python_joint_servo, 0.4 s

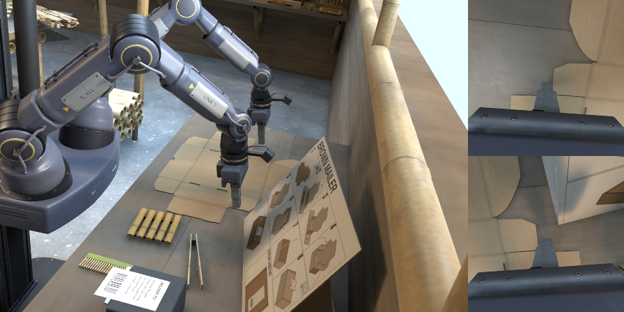R joints -22 52 -1 85 -32 46 46, 548 -36 34, 17 -1 -98, -7 -100 0, 0. L joints 14 42 -5 77 -16 46 -13, 576 374 35, 17 -1 -98, -6 -100 0, 0. Torso joints 441. Base. Camera 605 -1067 691, -7 89 -45, 98 15 13
right.servo_j([-0.376, 0.900, -0.014, 1.485, -0.557, 0.795, 0.805])
right.gripper.move(0.000)
left.servo_j([0.248, 0.728, -0.092, 1.349, -0.278, 0.809, -0.233])
left.gripper.move(0.000)
torso.move(0.441)
base.move(0.000, 0.000, 0.000)

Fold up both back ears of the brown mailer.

right.servo_j([-0.377, 0.926, -0.023, 1.487, -0.563, 0.768, 0.817])
left.servo_j([0.251, 0.749, -0.095, 1.360, -0.281, 0.777, -0.228])
